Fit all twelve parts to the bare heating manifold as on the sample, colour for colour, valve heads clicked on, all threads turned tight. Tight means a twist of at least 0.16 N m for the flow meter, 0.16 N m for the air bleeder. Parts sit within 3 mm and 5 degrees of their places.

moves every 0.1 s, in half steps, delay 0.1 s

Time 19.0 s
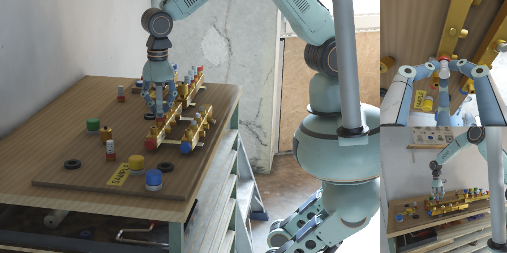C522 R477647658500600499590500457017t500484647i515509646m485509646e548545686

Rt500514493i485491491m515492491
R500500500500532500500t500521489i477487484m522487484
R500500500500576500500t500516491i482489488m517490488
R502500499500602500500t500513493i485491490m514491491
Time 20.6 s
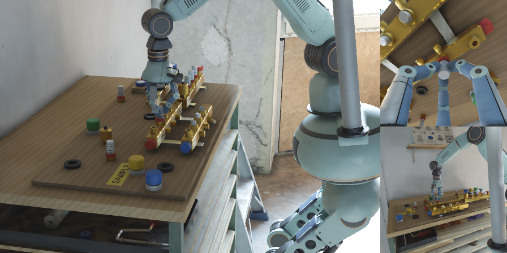C522 R477648658500600500400500490013t500486646i513508645m488507645e548545686

R499498498500610500500
R499498498501608502500
R499498498501608502500
R499498498500608500500
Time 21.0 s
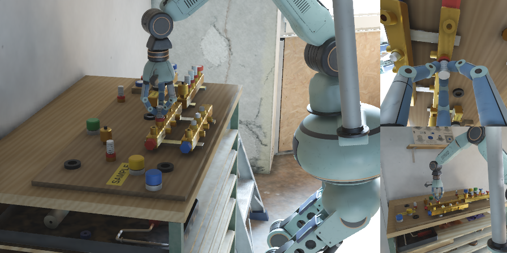C522 R477648658500600500425500566013t500486646i513508645m488507645e548545686

R499498498500608500500
R499498498501610502500
R500498500501608502500
R498498501500606500500t500518490i479486485m521487485
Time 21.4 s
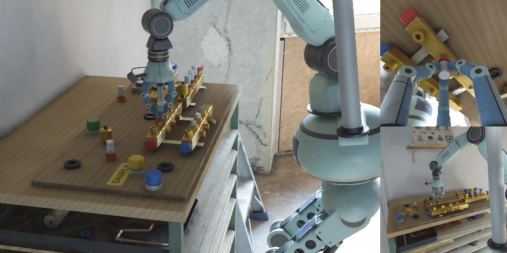C522 R477648658500600500496500600013t500486645i513508645m488507645e548545686

R498498501500608500500t500516492i481487487m519488487
R500498500502608499500t500507497i491494495m509494495
R500498500502608499500t500499500i500501500m499500500
R500500500500578500500t500498500i502502500m498501500
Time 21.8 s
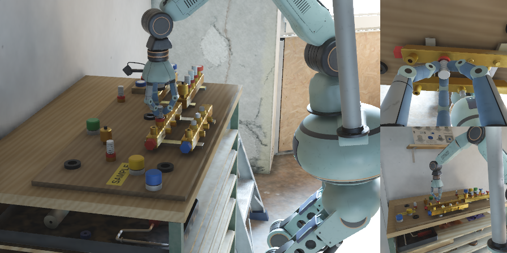C522 R477648658501600499570500572014t500485646i514507646m488508646e548545686

R500500500501532502500t500497500i503502500m497502500
hold
R500500500500500500500i501501500
Rt500498500i501501500m498501500
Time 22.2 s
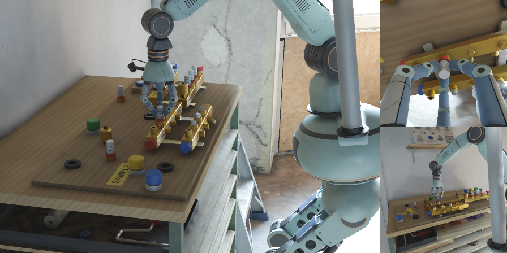C522 R477648658500600500585500553021t500482646i517509646m484510646e548545686

R500500500500498500500t500497500
R500500500500468500500i501501501m498501501
R500500500500424500500i501501501
R500500500499398498500m498500501
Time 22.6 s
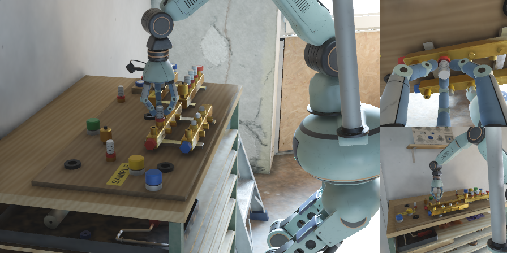C522 R477648658500600500575500567025t500480646i518510646m483511646e548545686

R500500500499392498500t500499500
R500500500500392500500
R500500500500392500500
R500500500500394500500
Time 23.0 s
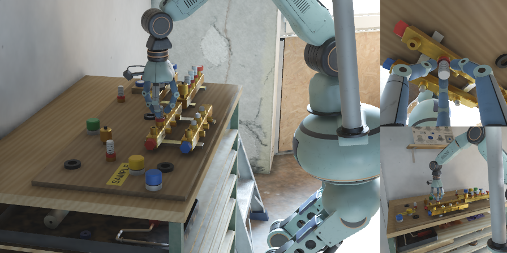C522 R477648658500600500504500600026t500479646i518511647m482510647e548545686

R500500500497392499500
R500500500497392499500
R500500500500392500500
R500500500500392500500
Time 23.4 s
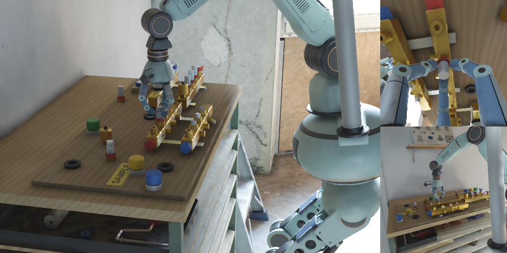C522 R477648658500600499430501571026t500479646i518511647m481510647e548545686

R500500500500392500500
R500500500500392500500
R500500500499392498500
R500500500499392498500
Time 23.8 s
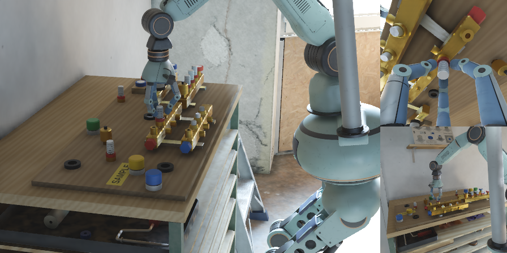C522 R477648658500600500400500498026t500479646i518511647m481510647e548545686

R500500500500392500500
R500500500500392500500
R500500500500392500500
R500500500499390498500
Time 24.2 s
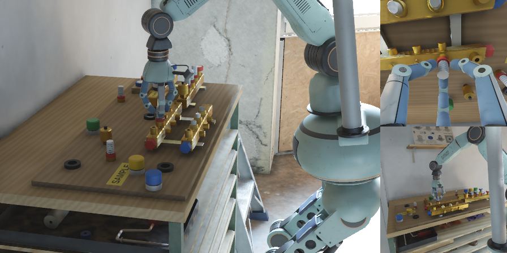C522 R477648658500600500432500427026t500479646i518511647m481510647e548545686

R500500500499392498500
R500500500500392500500
R500500500498392501500
R500500500500392500500
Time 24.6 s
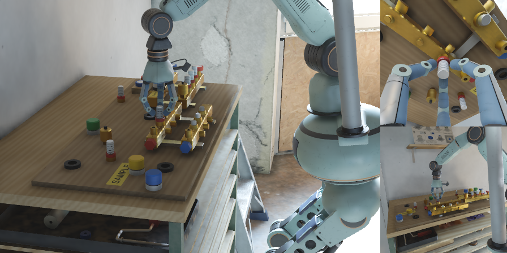C522 R477648658500600500507500400026t500479646i518511647m481510647e548545686

R500500500500392500500t500501500i498499500m502499500
R500500500499392498500t500504500i496497500m505498500
R500500500499394498500i496497500
R500500500500424500500t500504501i495497500m505497500
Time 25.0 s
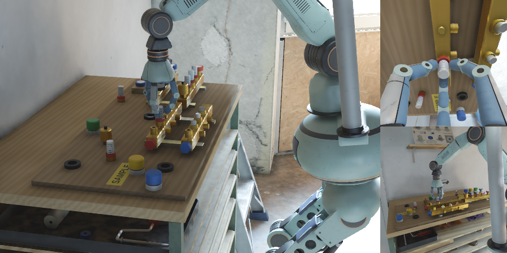C522 R477648658501600500577499436021t500481646i516509647m484509647e548545686

Rt500504501i497498500m503498500
R500500500500494500500t500502499i495497498m504497498
Rt500507495i488493493m511494493
Rt500509495i487492492m513493492
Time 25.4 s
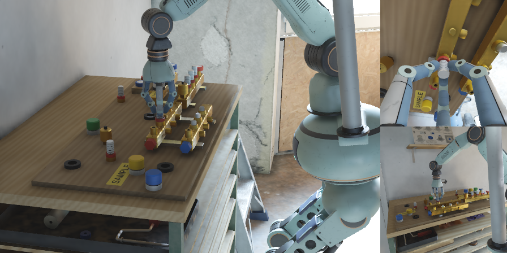C522 R477648658501600500590499457016t500483647i514508647m487507647e548545686

R500500500500532500500
R500500500501576502500t500511495i484490490m515492491
R498500501501602502500t500512494m516491490
R500498500500608500500t500513493i481490488m517490489
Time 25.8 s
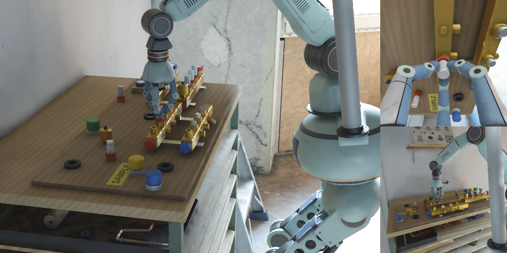C522 R477648658500600500569500427013t500484646i513507646m488507646e548545686

R500498500500608500500t500515492i479489486m519488487
R500498500500606500500t500517491i477488484m522487485
R500498500500608500500i477487484
R501498502500608500500
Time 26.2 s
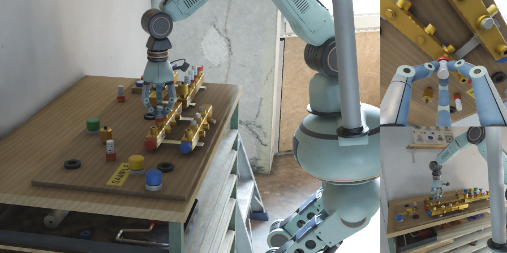C522 R477648658500600499495499400013t500485646i513507646m488507646e548545686

R501498502501608502500
R502498499502610499500
R502498499502610499500
R502498499500608500500
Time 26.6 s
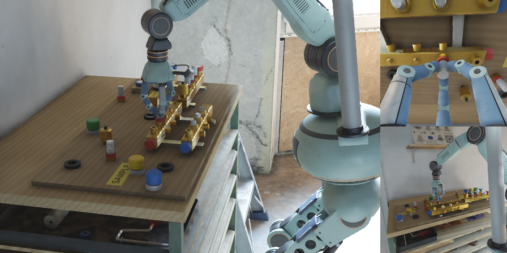C522 R477648658501600500423500436013t500485646i512507646m488507646e548545686

R502498499501606502500
R502498499500608500500
R502498499500608500500
R502498499500608500500
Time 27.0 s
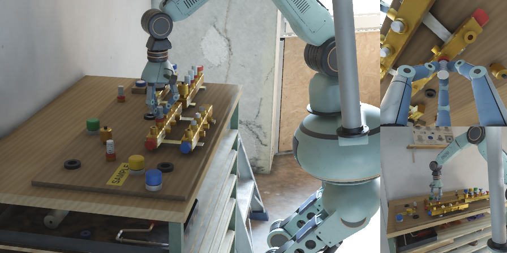C522 R477648658500600499401500511013t500485646i512507646m488507646e548545686

R501498497500608500500
R501498497500608500500
R501498497501608502500
R501498497501610502500
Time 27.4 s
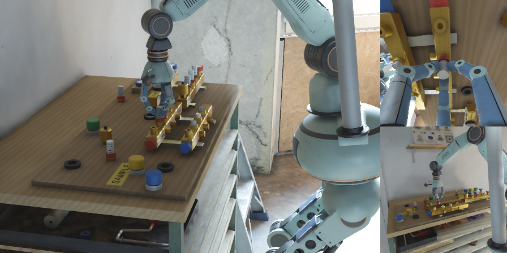C522 R477648658500600499439501579013t500485646i512507646m488507646e548545686

R501498497500608500500t500517490m521486484
R499498498500608500500
R499498498500608500500
R499498498500608500500t500515492i479488486m520487486
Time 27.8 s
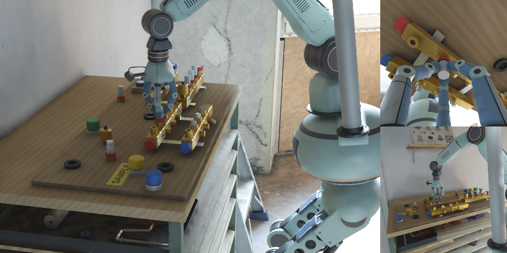C522 R477648658500600499516500599013t500485645i512507646m488507646e548545686

R499498498500608500500t500507497i490494495m509494495
R499498498502606499500t500499500i501500500m499500500
R499498498502576499500t500497500i502501500m498501500
R499500498501532502500t500496500i503502500m497502500
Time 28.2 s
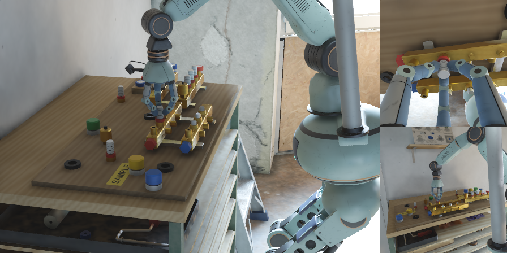C522 R477648658501600500581500559016t500484646i514508647m487508646e548545686

hold
R500500500500500500500t500499500
R500500500500498500500i501501500m498501500
R500500500500468500500t500499500i502501500m497501500
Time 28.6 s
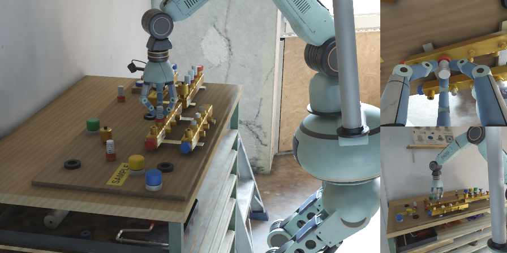C522 R477648658500600500585500553022t500481646i517510646m484510646e548545686

R501500502499424498500
R501500502499400498500t500498501
R500500500500392500500
R499500498498392501500
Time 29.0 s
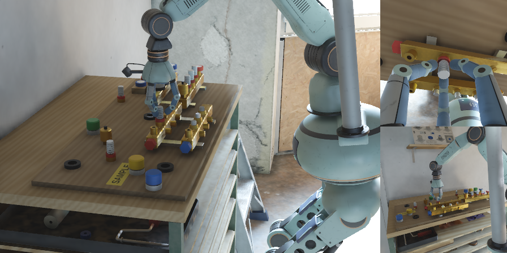C522 R477648658500600500533500594026t500479646i518510646m482511646e548545686

R500500500498392501500
R501500502500392500500
R500500500500392500500
R499500498499392498500
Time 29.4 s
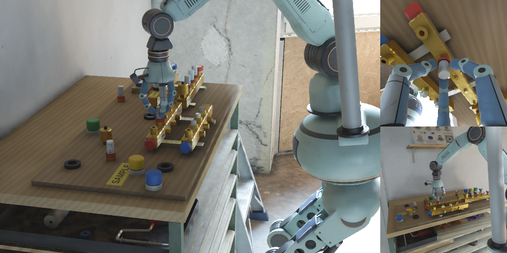C522 R477648658500600500463500593026t500479647i518510646m482511646e548545686

R500500500499394498500
R498500501500392500500
R500500500500392500500
R500500500500392500500
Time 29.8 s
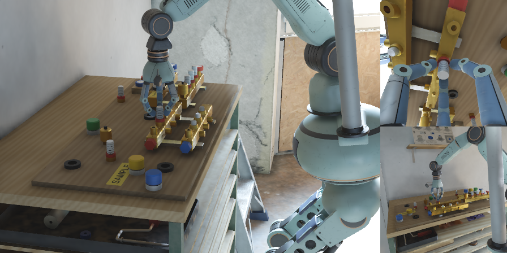C522 R477648658500600500407500538026t500479647i518510646m482511646e548545686

R500500500499392498500
R500500500499392498500
R500500500500392500500
R500500500500392500500
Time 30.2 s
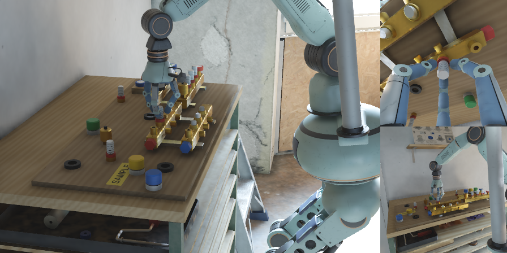C522 R477648658500600500409500459026t500479647i518510646m482511646e548545686

R500500500500390500500
R500500500499392498500
R500500500499392498500
R500500500498392501500
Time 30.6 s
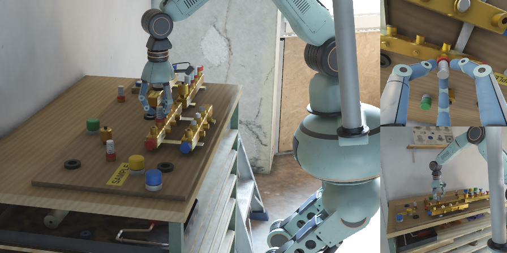C522 R477648658501600500467500406026t500479647i518510647m482511646e548545686

R500500500498392501500
R500500500500392500500
R500500500500392500500t500503500i498499500m501499500
R500500500500392500500t500505500i496498500m503498500
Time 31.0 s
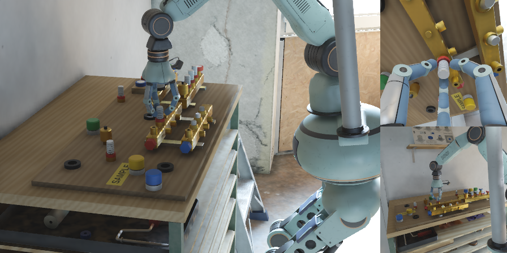C522 R477648658500600499546500411026t500479647i518510646m482511646e548545686

R500500500500394500500t500505500i496498500
R500500500500426500500t500505500i496498500m503498500
R500500500500466500500i497498500m504498500
Rt500505498i494496497m505497498
